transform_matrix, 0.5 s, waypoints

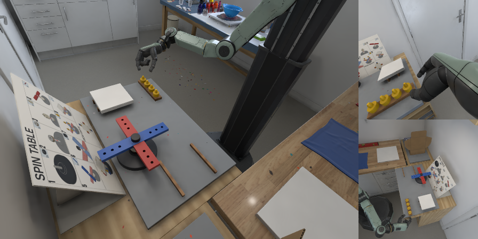R 494 -424 81, 53 62 -58, 76 -65 0, 27, tips 19 24 149, 19 88 150, 8 53 89, -13 49 79. Base. Camera 933 363 606, -49 -50 -71, -79 61 11
matrix: 0.380 0.758 0.531 0.494 0.439 -0.653 0.617 -0.424 0.814 -0.002 -0.581 0.081; gripper: 0.027; thumb: 0.019 0.024 0.149; index: 0.019 0.088 0.150; middle: 0.008 0.053 0.089; ring: -0.013 0.049 0.079
base: 0.000 0.000 0.000

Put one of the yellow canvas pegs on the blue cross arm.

matrix: 0.378 0.752 0.539 0.528 0.439 -0.659 0.611 -0.386 0.815 0.006 -0.580 0.058; index: 0.019 0.087 0.150
